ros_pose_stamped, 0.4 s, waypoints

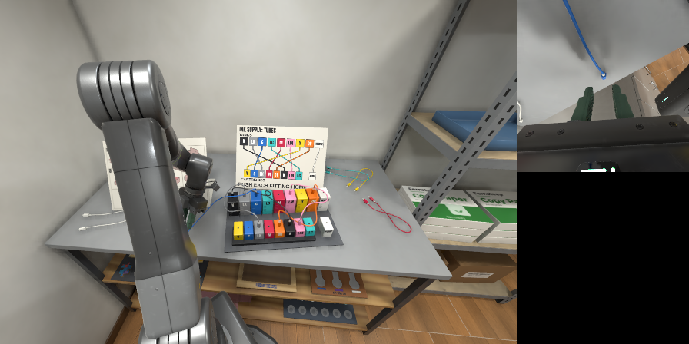R 421 -123 80, -9 47 -88, -98 -19 0, 28. Base. Head -38 39. Camera -100 -54 681, 62 -48 -62, -61 -79 0
pose: {position: {x: 0.4211, y: -0.1230, z: 0.0799}, orientation: {x: -0.746, y: 0.617, z: 0.192, w: 0.159}}
gripper: {position: 0.0279}
base: {forward: 0.0000, left: 0.0000, turn_left: 0.000}
head: {pan: -0.656, tilt: 0.672}

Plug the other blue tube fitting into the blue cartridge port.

pose: {position: {x: 0.4131, y: -0.0919, z: 0.0209}, orientation: {x: -0.731, y: 0.636, z: 0.196, w: 0.153}}
base: {forward: -0.0001, left: -0.0001, turn_left: 0.000}
